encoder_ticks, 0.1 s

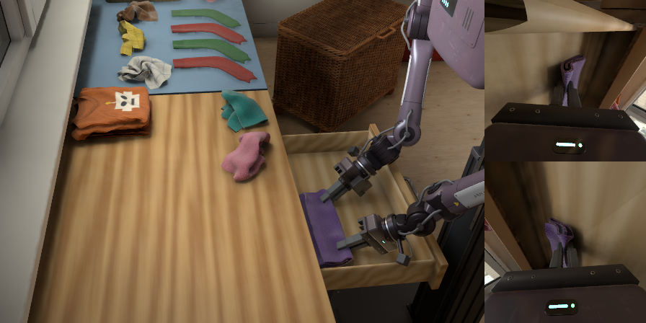R joints -17 26 -62 57 40 11 -38, 242 -184 673, 75 21 -62, -64 0 -77, 7. L joints -17 -4 -51 42 38 15 -60, 243 -13 672, 76 -20 -62, 64 0 77, 8. Torso joints 888. Base. Camera 645 842 1717, -12 -75 -65, -99 13 3
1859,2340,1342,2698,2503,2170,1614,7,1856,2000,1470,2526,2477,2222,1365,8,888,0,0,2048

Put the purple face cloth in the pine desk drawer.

1862,2361,1341,2730,2480,2139,1613,5,1853,2019,1462,2567,2458,2185,1361,6,888,0,0,2048
